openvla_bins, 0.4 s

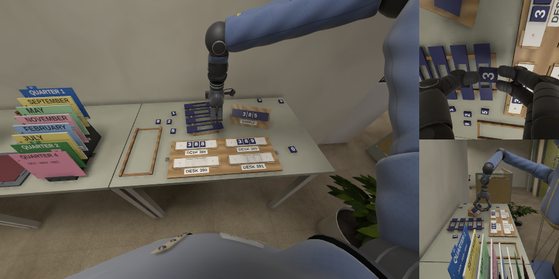R 30 -124 740, 0 57 82, 6 82 -57, 29, tips 0 -28 159, 15 24 160, -15 24 160. Base. Head 1 50. Camera 606, 0 -64 -76

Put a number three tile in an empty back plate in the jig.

91 184 91 128 128 128 24 128 128 128 128 128 128 128 128 128 128 128 128 128 128
